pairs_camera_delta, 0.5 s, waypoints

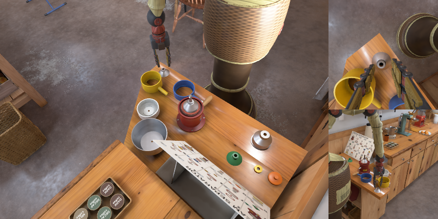R -5 -259 1185, 11 55 83, 97 -23 2, 42. Base. Camera 921, -11 -54 -83

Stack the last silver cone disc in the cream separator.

position x=-2 y=+23 z=+27 | base forward=+0 left=+0 turn_left=+0.0
